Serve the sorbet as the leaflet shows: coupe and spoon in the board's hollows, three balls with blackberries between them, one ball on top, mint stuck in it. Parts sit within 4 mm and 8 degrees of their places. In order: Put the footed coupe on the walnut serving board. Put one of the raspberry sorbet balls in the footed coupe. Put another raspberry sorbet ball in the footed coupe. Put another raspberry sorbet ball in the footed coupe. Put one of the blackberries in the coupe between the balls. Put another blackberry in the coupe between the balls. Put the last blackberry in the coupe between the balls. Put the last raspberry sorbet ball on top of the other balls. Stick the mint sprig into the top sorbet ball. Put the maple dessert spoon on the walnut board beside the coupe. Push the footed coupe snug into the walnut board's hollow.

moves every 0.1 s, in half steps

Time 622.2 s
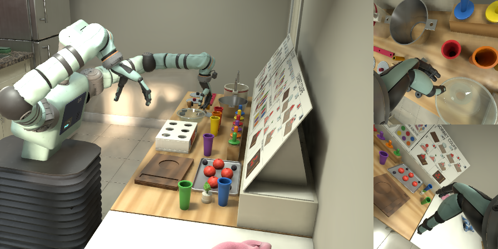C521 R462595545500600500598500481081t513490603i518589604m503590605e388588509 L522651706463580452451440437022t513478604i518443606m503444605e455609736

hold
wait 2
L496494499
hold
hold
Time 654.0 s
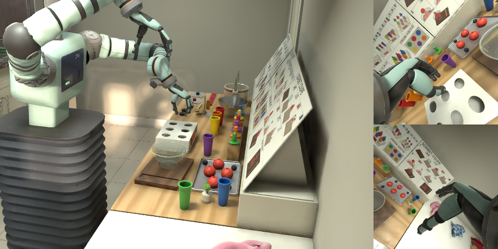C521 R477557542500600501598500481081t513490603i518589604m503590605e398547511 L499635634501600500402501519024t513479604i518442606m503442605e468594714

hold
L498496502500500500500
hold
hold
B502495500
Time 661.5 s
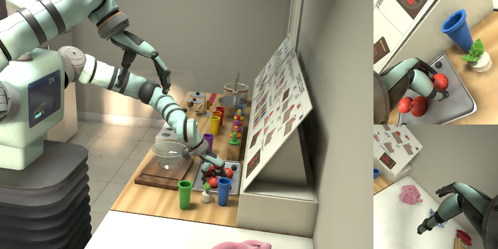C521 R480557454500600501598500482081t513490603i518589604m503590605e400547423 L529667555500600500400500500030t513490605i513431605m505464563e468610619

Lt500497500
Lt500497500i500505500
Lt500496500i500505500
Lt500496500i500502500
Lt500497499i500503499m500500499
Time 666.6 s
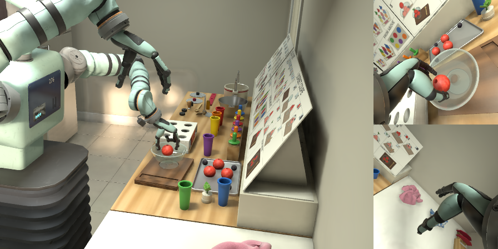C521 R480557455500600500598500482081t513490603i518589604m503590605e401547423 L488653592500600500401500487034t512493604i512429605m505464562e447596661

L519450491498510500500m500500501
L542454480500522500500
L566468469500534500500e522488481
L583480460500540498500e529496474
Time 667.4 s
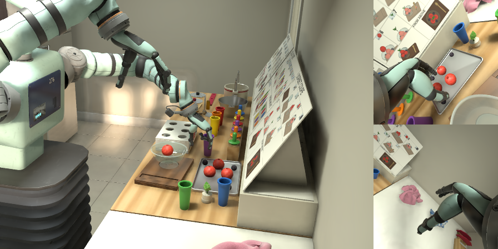C521 R480557455500600500598500482081t513490603i518589604m503590605e401547423 L519645577499600500408499539034t512493604i512429605m505464562e457593651

L557534472498530498500
L534550483500518498500
L515554494500508498500
L502548500
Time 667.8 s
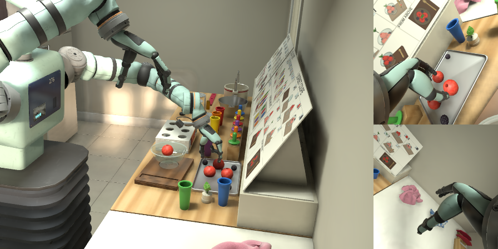C521 R480557454500600500598500482081t513490603i518589604m503590605e401547423 L527656574499600500413499550034t512493604i512429605m505464562e461600644

L496528503500500498500
hold
hold
hold
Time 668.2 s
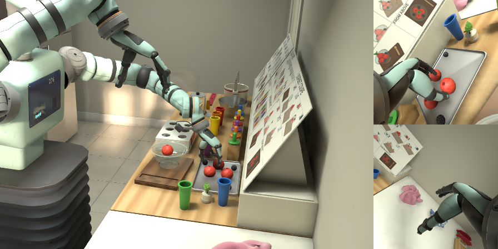C521 R480557455500600500598500482081t513490603i518589604m503590605e400547423 L526658574500600500413500550034t512493604i512429605m505464562e461602643

L498512500
L498526500
L498530500
L498526500
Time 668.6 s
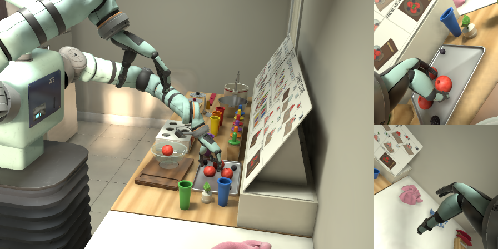C521 R480557455500600500598500482081t513490603i518589604m503590605e401547423 L526664574500600500413500550034t512493604i512429605m505464562e460605642

L498520500
L498514500
L496506501
hold
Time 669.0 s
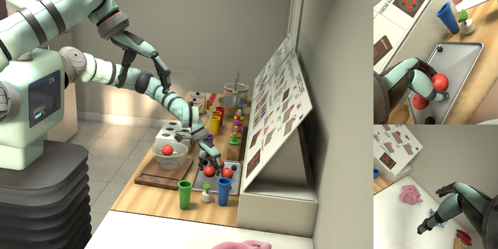C521 R480557455500600500598500482081t513490603i518589604m503590605e401547423 L526667574500600500413500550034t512493604i512429605m505464562e460607642

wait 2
Lt500495500i500505500
hold
Lt500495500i500505500
Lt500496500i500505500
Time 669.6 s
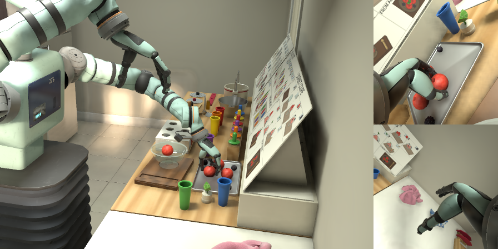C521 R480557455500600500598500482081t513490603i518589604m503590605e401547423 L526667574500600500413500550028t512489604i513434605m505464562e460607642

Lt500496500i500505500
Lt500496500i500505500
Lt500498500i500503500
Lt501494499i501507499m500500498
Lt501489499i501511498m500500497
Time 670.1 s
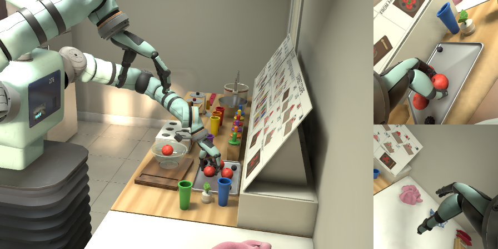C521 R480557455500600500598500482081t513490603i518589604m503590605e401547423 L526667574500600500413500550024t513487604i513437605m505464561e460607642

hold
L498484502t500488498i501512498m500500497
L498462502m500500497
L490440501500502498500
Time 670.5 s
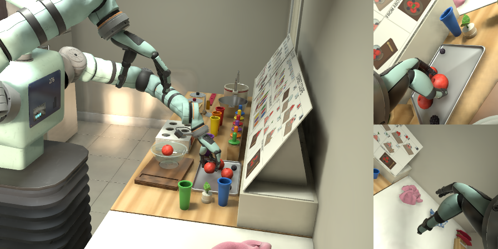C521 R480557455500600500598500482081t513490603i518589604m503590605e401547423 L526662574500600500413500550022t513485604i512438605m505463557e460605643

L474424503500506500500m500500497
L451422511500508500500
L427428514500512500500
L413436516500516502500m500500498
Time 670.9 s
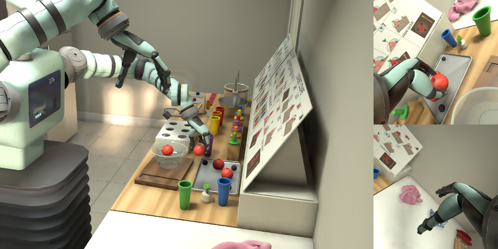C521 R480557455500600501598500482081t513490603i518589604m503590605e400547423 L514646576501600500417501556022t512485604i512438605m505463555e457596651

L405444517500518502500
L401450517500518502500
L400456520500518502500m500499499
L407478517500518502500
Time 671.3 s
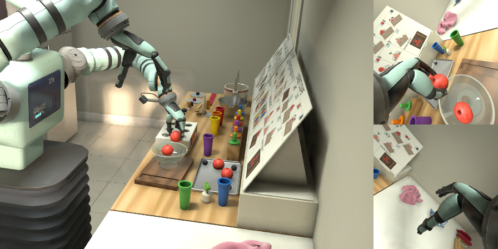C521 R480557455500600501598500482081t513490603i518589604m503590605e401547423 L493637580502600500426501567023t512485604i512438605m505463553e447586662

L427514512501514504500
L453538508501508504500
L478548505
L494538501
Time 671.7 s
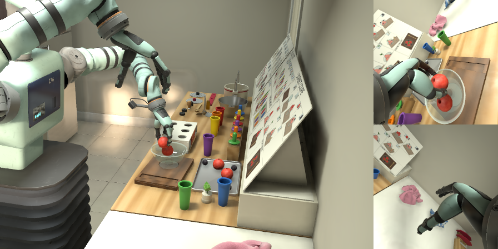C521 R480557455500600500598500482081t513490603i518589604m503590605e401547423 L485645582500600500429500571023t512485604i512438605m505462553e442587666

L498516500
hold
hold
hold
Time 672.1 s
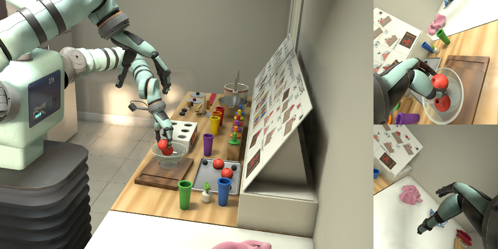C521 R480557455500600500598500482081t513490603i518589604m503590605e401547423 L485646582500600500429500571023t512485604i512438605m505462553e442588666

hold
L500514498
L499530496
L500534498
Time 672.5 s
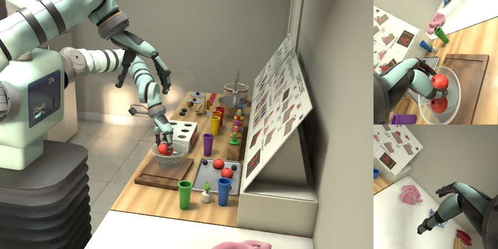C521 R480557455500600500598500482081t513490603i518589604m503590605e401547423 L485651581500600500429500571023t512485604i512438605m505462553e442591665

L500530500e503516495
L496524501
L496516501
hold
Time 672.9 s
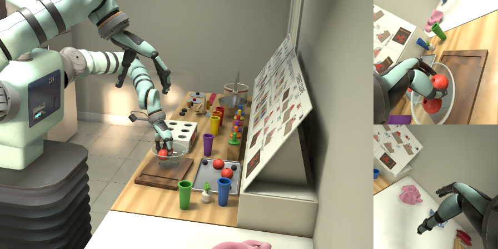C521 R480557455500600500598500482081t513490603i518589604m503590605e401547423 L485656581500600500429500571023t512485604i512438605m505462553e442594665

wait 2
L498498500t500495499i501506499
Lt500501500i500501500
Li500499500
Lt500501500i500498500
Lt500501500i500498500
Lt500502500i500497500
Lt500507500i500493500m500501503
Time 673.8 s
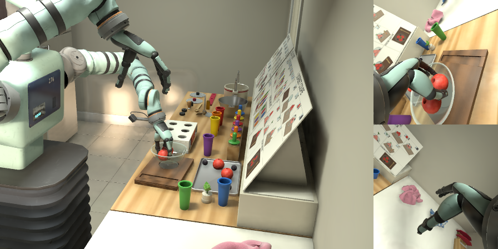C521 R480557455500600500598500482081t513490603i518589604m503590605e401547423 L485656581500600500429500571027t512488604i512435605m505462553e442594665

Lt500506500i500494500m500501506
Lt500503500m500501506
Lm500500505
L498486500t501499500m500500504
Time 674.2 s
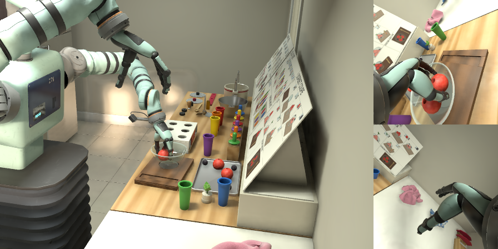C521 R480557455500600500598500482081t513490603i518589604m503590605e401547423 L485656581500600500429500571034t512493604i512429605m505464559e442594665

L498464500
L510446499
L527438494500502500500
L553450489m500500501
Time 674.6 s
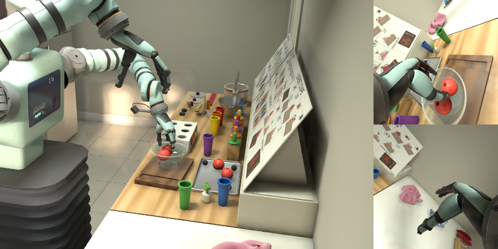C521 R480557455500600500598500481081t513490603i518589604m503590605e401547423 L488646580500600500430500571034t513492604i512429605m505464562e444588664

L581474485
L597494483
L599504483
L599508483
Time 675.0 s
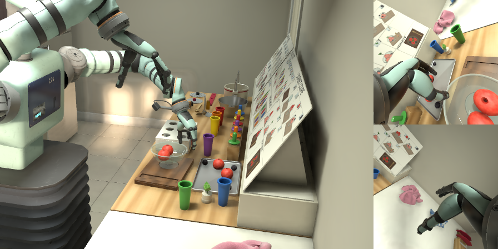C521 R480557455500600500598500482081t513490603i518589604m503590605e401547423 L508644577499600500430499571034t513492604i512429605m505464563e453591656

L599510483
L599512483
L597514483
L589522484
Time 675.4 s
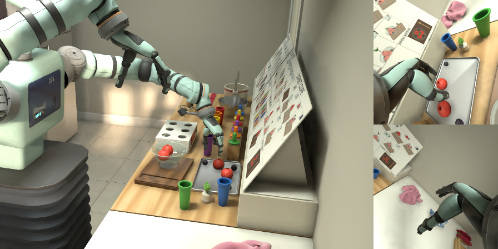C521 R480557455500600500598500481081t513490603i518589604m503590605e400547423 L530647573499600500430499572034t513492604i512429605m505464563e463596642

L577534488499498496500
L552542493
L520544497
L502534502
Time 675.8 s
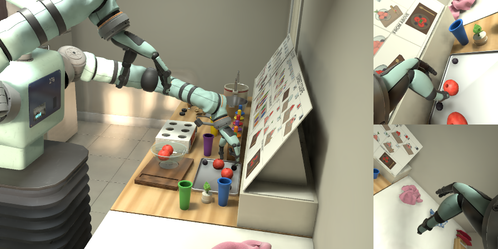C521 R480557454500600500598500482081t513490603i518589604m503590605e400547423 L542656570499600499430500571034t513492604i512429605m505464563e467602630

L497516505
hold
hold
hold
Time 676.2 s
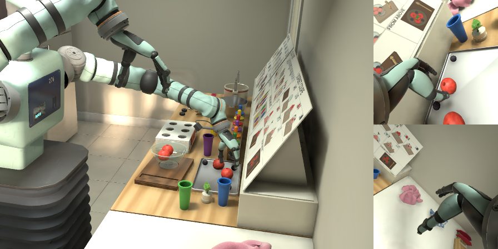C521 R480557455500600500598500482081t513490603i518589604m503590605e400547423 L542658571500600500430500571034t513492604i512429605m505464563e467604630

L496514501t500502500i501499500
L494528501
L494528501i500499500
L496526503
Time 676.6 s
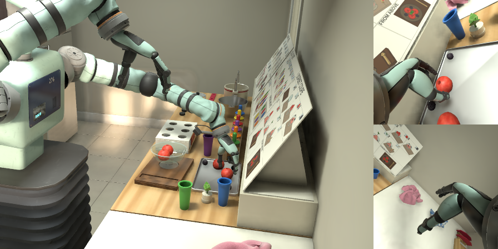C521 R480557454500600501598500482081t513490603i518589604m503590605e400547423 L541663571500600500430500571036t513494604i513428605m505464563e466606629

L498520502
L498514500
L496506501
hold
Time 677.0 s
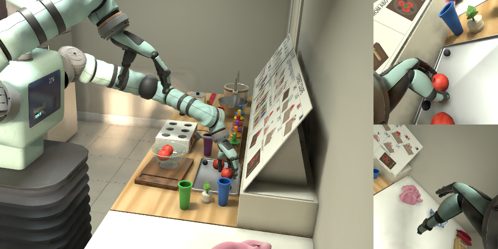C521 R480557454500600500598500482081t513490603i518589604m503590605e400547423 L541667571500600500430500571036t513494604i513428605m505464563e466608628

hold
hold
Lt500494500i500505500
hold
hold
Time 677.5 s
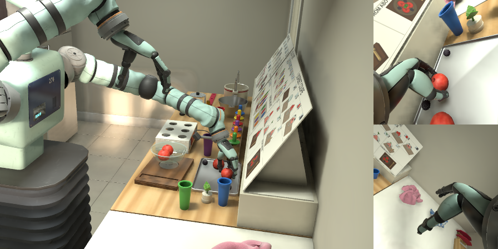C521 R480557455500600501598500482081t513490603i518589604m503590605e400547423 L541667571500600500430500571029t513490604i513432605m505464563e466608628

Lt500496500i500505500
Lt500496500i500505500
Lt500496500i500505500
Lt499500500i500501500
Lt500496499i501505499m500500499
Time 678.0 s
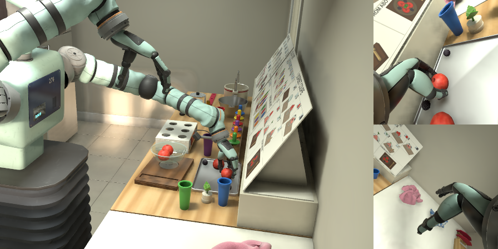C521 R480557455500600501598500482081t513490603i518589604m503590605e400547423 L541667571500600500430500571026t513488604i512435606m505464563e466608628

Lt500492499i501509499m500500497
Lt501489499i501511498
L496486501500502500500m500500497
L492464503500504500500t501488498i501511498m500500497
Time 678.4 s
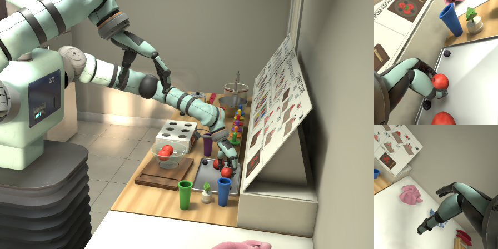C521 R480557455500600501598500482081t513490603i518589604m503590605e400547423 L541665571500600500430500572023t513486604i513437605m505464559e466608629

L477448507500512500500
L451444513500526500500m500500497
L428444522500540500500e480472559
L413446528500548500500
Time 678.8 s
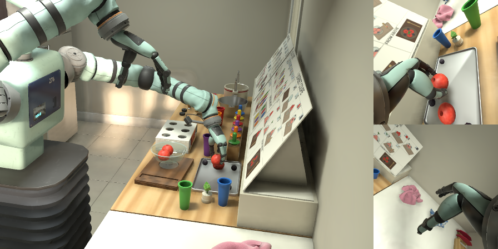C521 R480557454500600501598500482081t513490603i518589604m503590605e400547423 L530654574501600500448500585023t513485604i513437605m505464556e463602639

L405446527500554502500m500500498
L403448527499556504500
L403450527499556504500
L405454527500556502500m500499498
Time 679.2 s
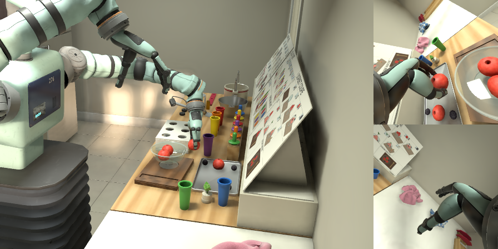C521 R480557455500600501598500482081t513490603i518589604m503590605e400547423 L509643580501600500486500599022t513485604i513437605m505464554e455597652

L413466526500552502500
L428484522501542504500
L451508513501528504500
L476530505
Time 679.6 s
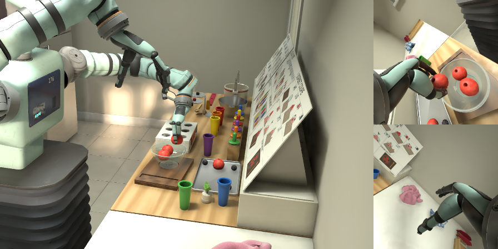C521 R480557455500600500598500482081t513490603i518589604m503590605e400547423 L496643584501600500513500599023t513485604i513437605m505463553e450595658

L492534501498504502500
L498516500
hold
hold
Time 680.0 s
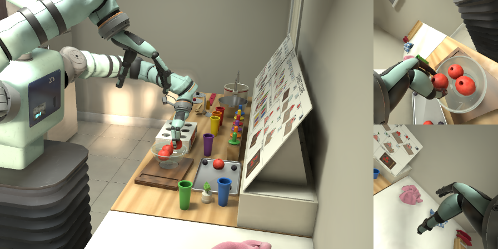C521 R480557455500600500598500482081t513490603i518589604m503590605e401547423 L496646584500600500514500599023t513485604i513437605m505463553e450597658

hold
hold
L498514500
L498530500
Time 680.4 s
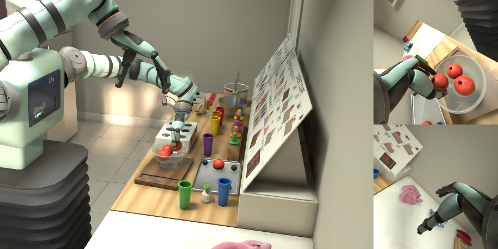C521 R480557455500600500598500482081t513490603i518589604m503590605e400547423 L495649584500600500514500599023t513485604i513437605m505463553e450598658

L498532500
L498530500
L496524501
L496516501
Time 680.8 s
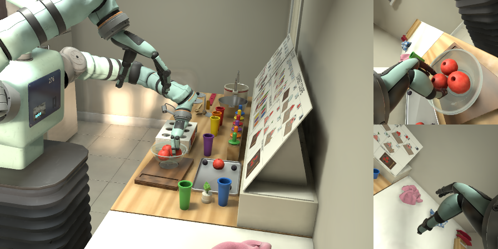C521 R480557455500600500598500482081t513490603i518589604m503590605e400547423 L495655584500600500514500599023t513485604i513437605m505463553e449602657

L498508500
L498500500
hold
hold
Lt501492499i500508499
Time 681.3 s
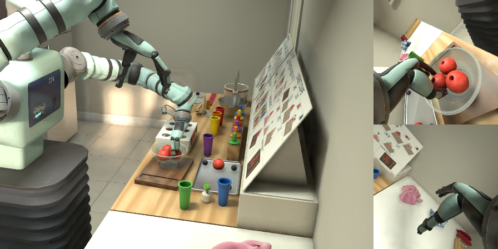C521 R480557455500600500598500482081t513490603i518589604m503590605e400547423 L495656584500600500514500599023t513485604i513437605m505463553e449603657

Lt500497500i500503500
Lt500501500i500499500
Lt500501500
Lt500502500i500498500
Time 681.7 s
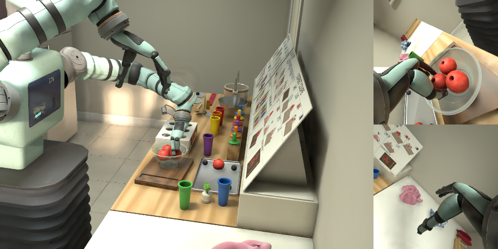C521 R480557455500600500598500482081t513490603i518589604m503590605e400547423 L495656584500600500514500599027t513488604i512435605m505463553e449603657

Lt500502500i500498500
Lt500506500i500495500m500500501
Lt500505500i500495500m500501505
Lm500502506
Lm500501506
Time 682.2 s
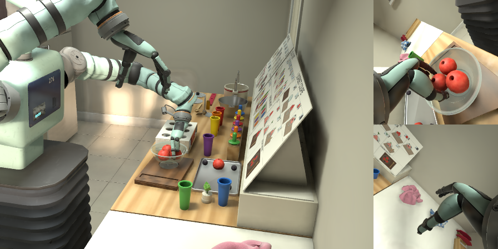C521 R480557455500600500598500482081t513490603i518589604m503590605e400547423 L495656584500600500514500599033t512492604i512430605m505464558e449603657

L498494500m500500505
L498478500
L500458500
L509444505502500498500
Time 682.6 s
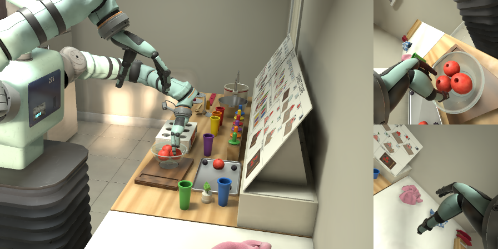C521 R480557455500600500598500482081t513490603i518589604m503590605e400547423 L496650585500600500514500599034t512493604i512429605m505464562e449600657

L523442509499500496500
L551464519499500492500m500500501
L574492528498500488500
L583512529498500488500
